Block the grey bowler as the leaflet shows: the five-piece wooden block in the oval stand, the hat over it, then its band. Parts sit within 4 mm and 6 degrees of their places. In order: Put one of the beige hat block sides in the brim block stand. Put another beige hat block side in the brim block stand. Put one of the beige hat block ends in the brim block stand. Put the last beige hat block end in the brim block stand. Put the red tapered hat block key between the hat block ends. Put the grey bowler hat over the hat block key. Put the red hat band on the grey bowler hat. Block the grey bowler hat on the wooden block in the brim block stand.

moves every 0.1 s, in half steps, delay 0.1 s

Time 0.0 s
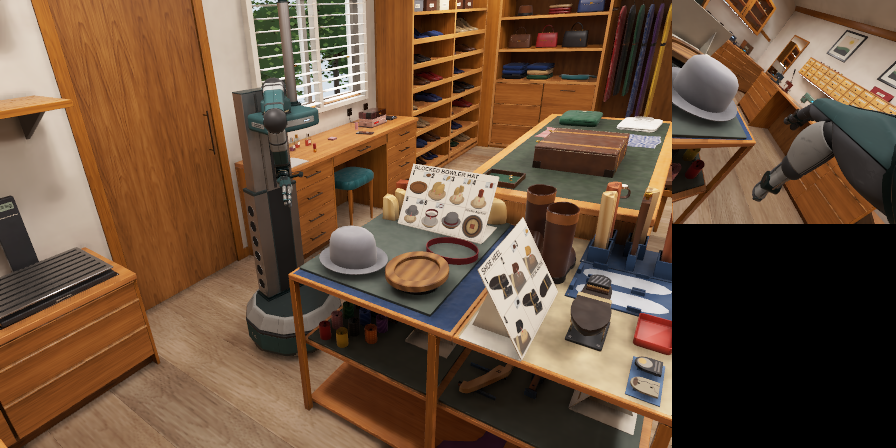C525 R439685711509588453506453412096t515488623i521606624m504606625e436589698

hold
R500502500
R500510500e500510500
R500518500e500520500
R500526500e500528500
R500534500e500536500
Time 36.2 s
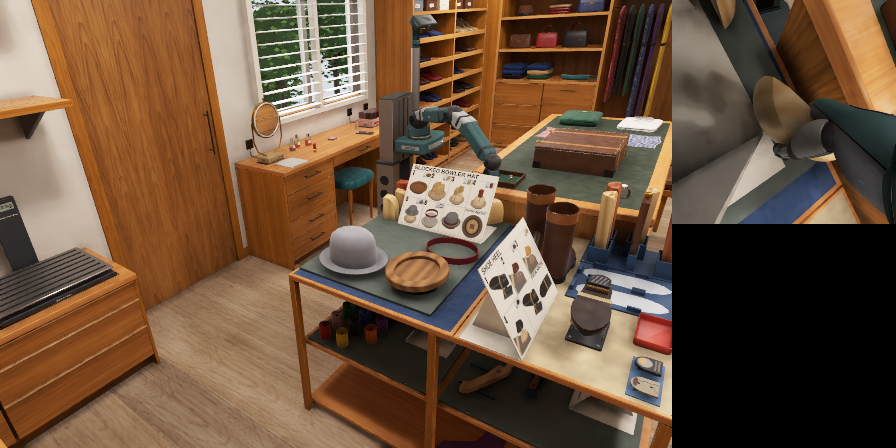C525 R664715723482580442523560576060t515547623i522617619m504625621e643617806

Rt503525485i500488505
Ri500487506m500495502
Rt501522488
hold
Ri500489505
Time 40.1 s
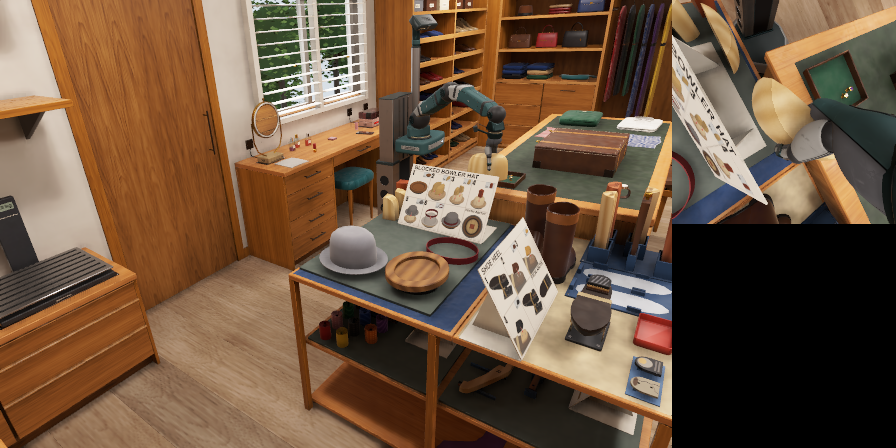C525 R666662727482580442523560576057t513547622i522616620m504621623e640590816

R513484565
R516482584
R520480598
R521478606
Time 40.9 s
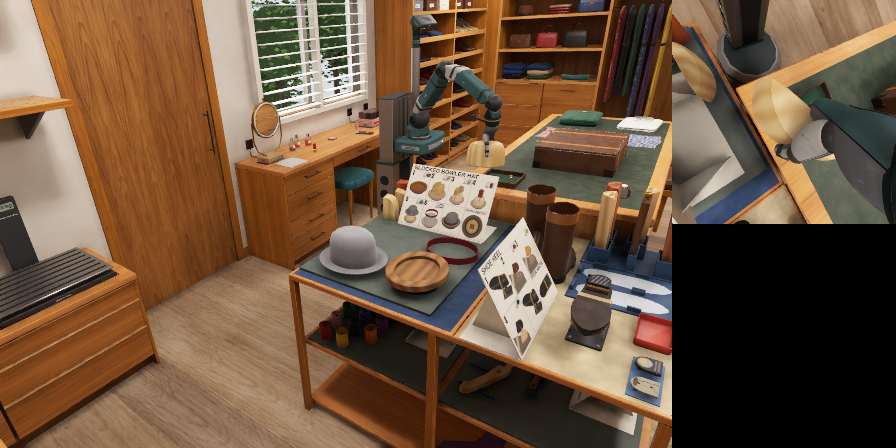C525 R673656762483579442524561576057t513547622i522616620m504621623e638565842

R523478607
R521478606
R520480598
R518482586
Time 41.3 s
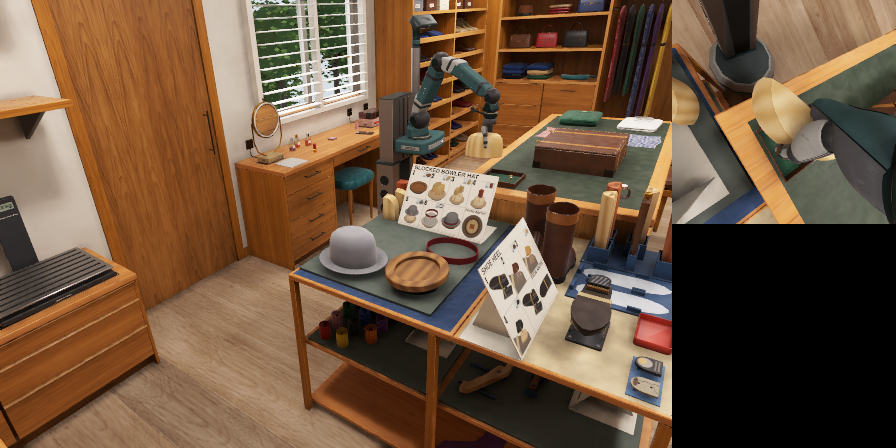C525 R678651784483579442524561576057t513547622i522616620m504621623e635557857

R514486563
R510490542
R505496521
hold
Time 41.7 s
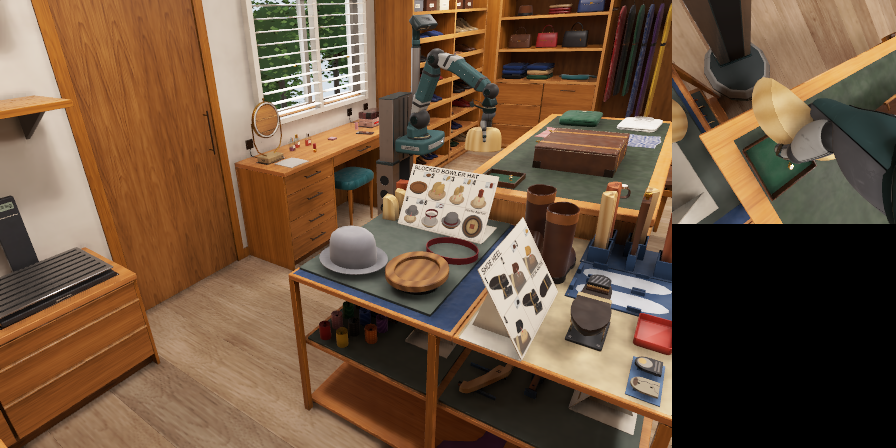C525 R681649799482580442524560576057t513547622i522616620m504621623e632554866

R500498500
hold
hold
B495500496
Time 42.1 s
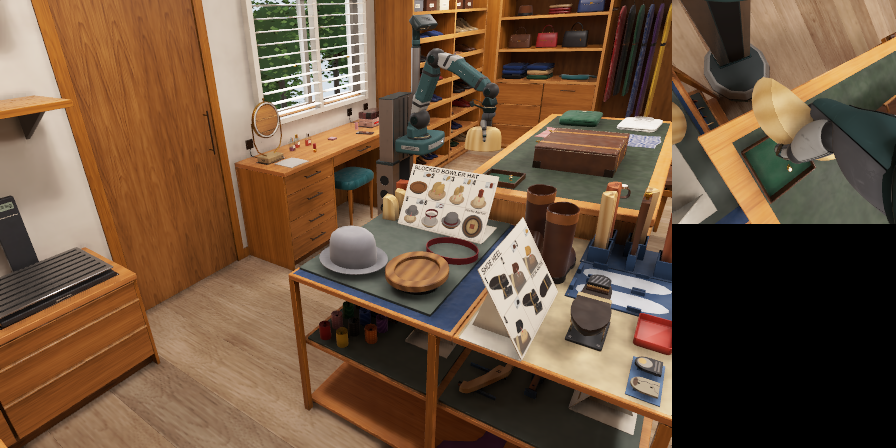C525 R682649800482580442524560576057t513547622i522616620m504621623e632554866

B485500488
B474500479
B465501471
R496496502 B456501464
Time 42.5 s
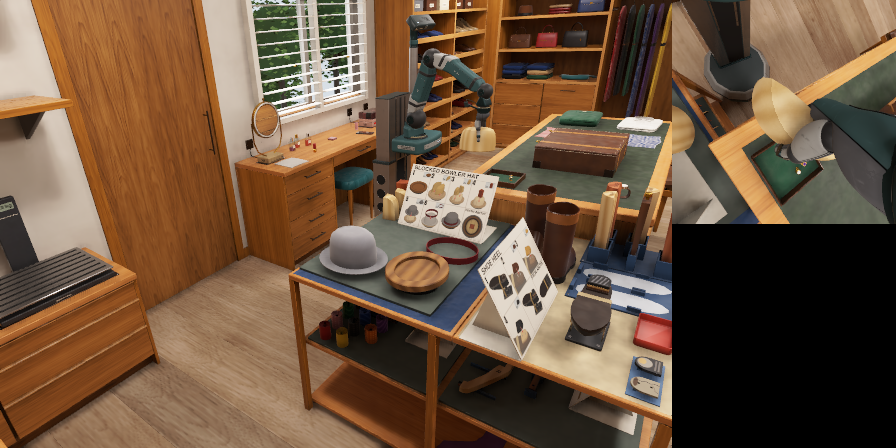C525 R672649801480580443527560575057t513547622i522616620m504621623e626554869

B448502458
B441503453
B436503448
R499498501 B433503447
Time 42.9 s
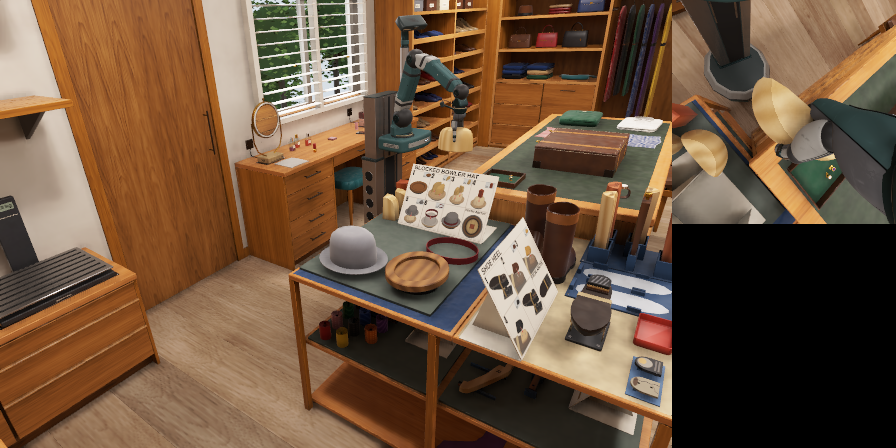C525 R641649807472580446537560571057t513547622i522616620m504621623e607554880

B432503446
B431504445
R499498501500502500500 B433504446
B437503450
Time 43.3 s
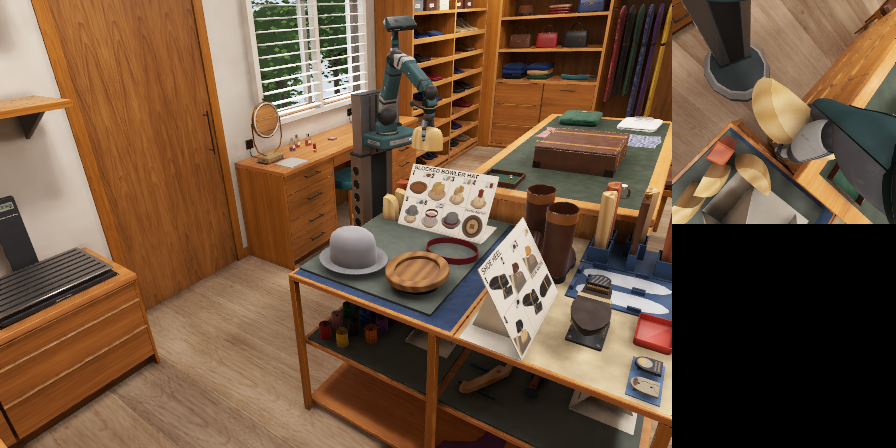C525 R604649822464580452548560564057t513547622i522616620m504621623e583554898

R503498500 B442503456
B449502459
B457502466
B466501473
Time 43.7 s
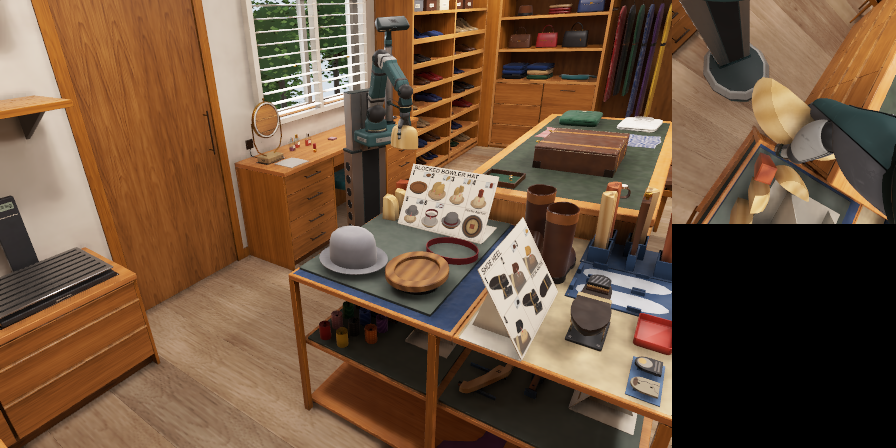C525 R577648838458580457557560556057t513547622i522616620m504621623e565554918

R504500498 B476501482
B487501490
R504500498 B496501495
B502501491
